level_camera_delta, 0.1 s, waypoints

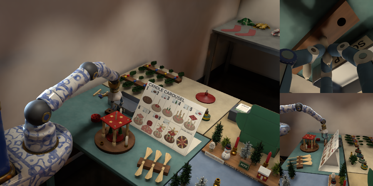R -64 1129 1695, 6 98 18, 29 -19 94, 7, tips 0 -11 145, 9 5 146, -12 7 146. Base. Camera 1937, 4 51 86, 100 -9 0

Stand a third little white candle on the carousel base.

R500496500499501500503t500519488i476486481m524486482 B499500500
